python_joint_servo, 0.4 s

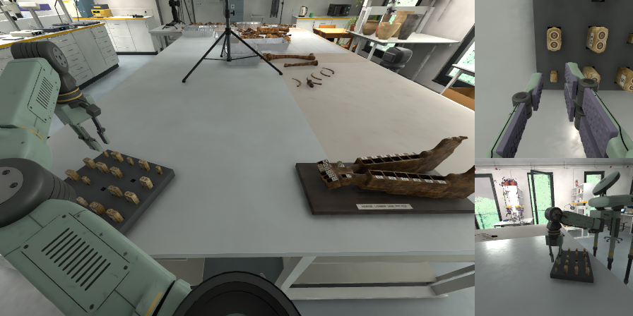R joints -69 105 81 48 83 107 129, 700 449 96, 0 -1 -100, -93 36 0, 26. Torso joints 618. Base. Head -1 43. Camera 239 -1 451, 73 -1 -68, -1 -100 0
arm.servo_j([-1.196, 1.841, 1.421, 0.838, 1.456, 1.863, 2.255])
arm.gripper.move(0.026)
torso.move(0.618)
base.move(0.000, 0.000, 0.000)
head.move(-0.009, 0.751)

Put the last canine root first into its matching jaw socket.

arm.servo_j([-1.178, 1.832, 1.436, 0.802, 1.472, 1.850, 2.288])
